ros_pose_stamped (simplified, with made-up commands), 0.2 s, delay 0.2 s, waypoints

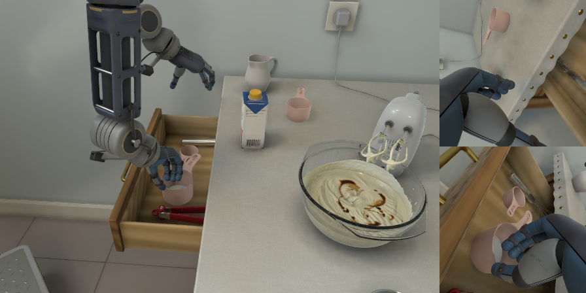R 612 -236 689, 8 -15 -99, 87 50 0, 18, tips 13 24 104, 18 55 106, 3 55 105, -10 55 102. L 801 -71 805, 20 28 -94, -81 59 0, 81, tips 13 10 103, 18 -85 105, 3 -89 106, -11 -90 102. Camera 325 -795 1237, 50 63 -59, 79 -61 1
right_pose: {position: {x: 0.6117, y: -0.2362, z: 0.6894}, orientation: {x: 0.498, y: 0.863, z: -0.044, w: 0.075}}
right_gripper: {position: 0.0181}
right_thumb: {thumb_x: 0.0127, thumb_y: 0.0239, thumb_z: 0.1042}
right_index: {index_x: 0.0176, index_y: 0.0546, index_z: 0.1055}
right_middle: {middle_x: 0.0032, middle_y: 0.0546, middle_z: 0.1053}
right_ring: {ring_x: -0.0104, ring_y: 0.0553, ring_z: 0.1019}
left_pose: {position: {x: 0.8005, y: -0.0711, z: 0.8049}, orientation: {x: -0.446, y: 0.878, z: 0.080, w: 0.155}}
left_gripper: {position: 0.0806}
left_thumb: {thumb_x: 0.0126, thumb_y: 0.0102, thumb_z: 0.1033}
left_index: {index_x: 0.0178, index_y: -0.0853, index_z: 0.1055}
left_middle: {middle_x: 0.0033, middle_y: -0.0893, middle_z: 0.1055}
left_ring: {ring_x: -0.0110, ring_y: -0.0899, ring_z: 0.1023}

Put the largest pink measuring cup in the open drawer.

right_pose: {position: {x: 0.6022, y: -0.2466, z: 0.7780}, orientation: {x: 0.498, y: 0.863, z: -0.044, w: 0.074}}
right_gripper: {position: 0.0607}
right_thumb: {thumb_x: 0.0126, thumb_y: -0.0023, thumb_z: 0.1043}
right_index: {index_x: 0.0176, index_y: 0.0804, index_z: 0.1056}
right_middle: {middle_x: 0.0032, middle_y: 0.0771, middle_z: 0.1058}
right_ring: {ring_x: -0.0104, ring_y: 0.0786, ring_z: 0.1024}
left_pose: {position: {x: 0.8007, y: -0.0712, z: 0.8051}, orientation: {x: -0.445, y: 0.878, z: 0.080, w: 0.155}}
left_thumb: {thumb_x: 0.0126, thumb_y: 0.0105, thumb_z: 0.1035}
left_index: {index_x: 0.0179, index_y: -0.0887, index_z: 0.1039}
left_middle: {middle_x: 0.0033, middle_y: -0.0892, middle_z: 0.1055}
left_ring: {ring_x: -0.0110, ring_y: -0.0901, ring_z: 0.1023}
